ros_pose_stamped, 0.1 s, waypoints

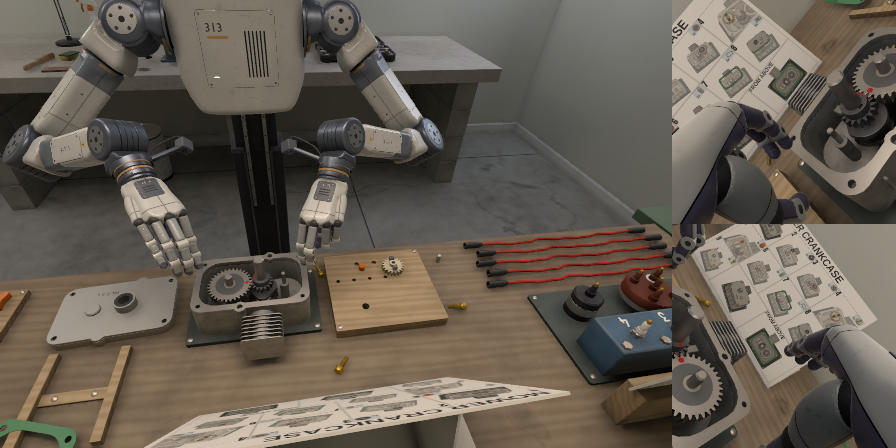R 517 -116 169, 34 8 -94, 76 56 32, 96, tips 15 -12 123, 21 106 124, 4 106 125, -13 107 122, -28 104 102. L 490 118 127, 16 -5 -99, -89 43 -16, 44, tips 16 -22 124, 23 -82 126, 6 -79 124, -10 -40 65, -21 -39 58. Base. Camera 991 64 604, -76 14 -63, 16 99 3
right_pose: {position: {x: 0.5165, y: -0.1164, z: 0.1686}, orientation: {x: 0.455, y: 0.873, z: 0.117, w: 0.132}}
right_gripper: {position: 0.0960}
right_thumb: {thumb_x: 0.0150, thumb_y: -0.0121, thumb_z: 0.1231}
right_index: {index_x: 0.0211, index_y: 0.1057, index_z: 0.1242}
right_middle: {middle_x: 0.0040, middle_y: 0.1064, middle_z: 0.1253}
right_ring: {ring_x: -0.0125, ring_y: 0.1067, ring_z: 0.1216}
right_little: {little_x: -0.0281, little_y: 0.1044, little_z: 0.1022}
left_pose: {position: {x: 0.4898, y: 0.1180, z: 0.1266}, orientation: {x: -0.532, y: 0.843, z: -0.063, w: 0.054}}
left_gripper: {position: 0.0437}
left_thumb: {thumb_x: 0.0157, thumb_y: -0.0216, thumb_z: 0.1240}
left_index: {index_x: 0.0229, index_y: -0.0816, index_z: 0.1258}
left_middle: {middle_x: 0.0062, middle_y: -0.0791, middle_z: 0.1241}
left_ring: {ring_x: -0.0099, ring_y: -0.0402, ring_z: 0.0647}
left_little: {little_x: -0.0212, little_y: -0.0391, little_z: 0.0582}
base: {forward: 0.0000, left: 0.0000, turn_left: 0.000}

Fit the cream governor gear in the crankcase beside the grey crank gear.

right_pose: {position: {x: 0.5168, y: -0.1164, z: 0.1684}, orientation: {x: 0.455, y: 0.873, z: 0.116, w: 0.132}}
right_thumb: {thumb_x: 0.0149, thumb_y: -0.0120, thumb_z: 0.1231}
right_index: {index_x: 0.0211, index_y: 0.1056, index_z: 0.1243}
right_middle: {middle_x: 0.0039, middle_y: 0.1063, middle_z: 0.1253}
right_ring: {ring_x: -0.0126, ring_y: 0.1067, ring_z: 0.1216}
left_pose: {position: {x: 0.4741, y: 0.2485, z: 0.0968}, orientation: {x: -0.644, y: 0.765, z: -0.004, w: 0.001}}
left_gripper: {position: 0.0658}
left_thumb: {thumb_x: 0.0153, thumb_y: -0.0061, thumb_z: 0.1246}
left_index: {index_x: 0.0233, index_y: -0.0867, index_z: 0.1257}
left_middle: {middle_x: 0.0062, middle_y: -0.0874, middle_z: 0.1252}
left_ring: {ring_x: -0.0099, ring_y: -0.0403, ring_z: 0.0659}
left_little: {little_x: -0.0206, little_y: -0.0391, little_z: 0.0599}
base: {forward: 0.0000, left: -0.0001, turn_left: 0.000}
